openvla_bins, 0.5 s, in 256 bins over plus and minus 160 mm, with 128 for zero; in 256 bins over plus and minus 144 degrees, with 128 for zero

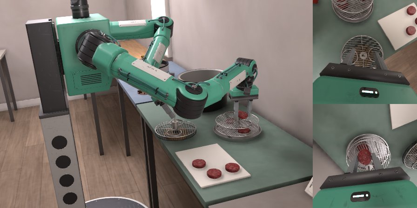R 366 41 1457, 6 90 43, -99 9 -5, 42. L 82 38 1533, 59 81 7, -38 35 -86, 60. Base. Camera 677, -8 -94 -34

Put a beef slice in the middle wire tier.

129 127 129 128 128 128 92 128 128 128 128 128 128 138 128 128 128
